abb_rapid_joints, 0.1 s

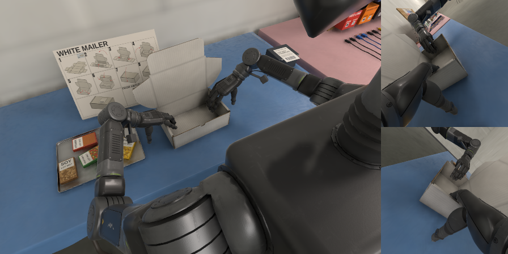R joints 48 28 -42 69 91 -79 -74, 507 -131 798, -1 17 -99, -6 98 17, 96, tips 15 -10 124, 21 104 125, 4 104 126, -12 105 121, -28 103 103. L joints 35 29 -24 81 80 -82 -66, 484 158 799, 2 -17 -99, -9 98 -17, 96, tips 15 11 123, 21 -106 124, 4 -104 125, -12 -105 121, -28 -105 102. Torso joints 284. Base. Camera -39 228 1454, 59 -22 -77, -41 -91 -6
T_ROB_R: MoveAbsJ [48.0,28.3,-41.8,68.9,91.1,-79.0,-74.3], vmax, fine, tool0;
T_ROB_R: g_MoveTo 96.0;
T_ROB_R: Set_thumb [14.8,-10.3,123.6];
T_ROB_R: Set_index [21.4,104.0,124.8];
T_ROB_R: Set_middle [4.3,104.0,125.7];
T_ROB_R: Set_ring [-12.4,104.7,121.5];
T_ROB_R: Set_little [-27.8,102.7,103.2];
T_ROB_L: MoveAbsJ [35.1,28.5,-24.5,81.4,79.9,-82.3,-66.3], vmax, fine, tool0;
T_ROB_L: g_MoveTo 96.0;
T_ROB_L: Set_thumb [15.1,10.7,123.5];
T_ROB_L: Set_index [21.0,-105.6,124.2];
T_ROB_L: Set_middle [3.5,-104.0,125.0];
T_ROB_L: Set_ring [-12.2,-104.7,121.4];
T_ROB_L: Set_little [-28.4,-104.7,102.0];
Set_torso [284.5];
Set_base [0.0,0.0,0.0];

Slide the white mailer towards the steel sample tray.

T_ROB_R: MoveAbsJ [47.2,29.2,-41.4,70.3,90.9,-78.3,-73.2], vmax, fine, tool0;
T_ROB_R: Set_thumb [14.8,-10.2,123.7];
T_ROB_R: Set_index [21.6,103.1,125.1];
T_ROB_R: Set_middle [4.4,104.2,125.7];
T_ROB_R: Set_ring [-12.3,104.7,121.5];
T_ROB_R: Set_little [-28.1,103.6,103.3];
T_ROB_L: MoveAbsJ [36.0,27.9,-24.9,80.1,80.0,-82.9,-67.3], vmax, fine, tool0;
T_ROB_L: g_MoveTo 95.7;
T_ROB_L: Set_thumb [15.1,10.0,123.7];
T_ROB_L: Set_index [20.5,-106.8,123.1];
T_ROB_L: Set_ring [-12.1,-104.9,121.3];
T_ROB_L: Set_little [-30.2,-106.1,99.7];
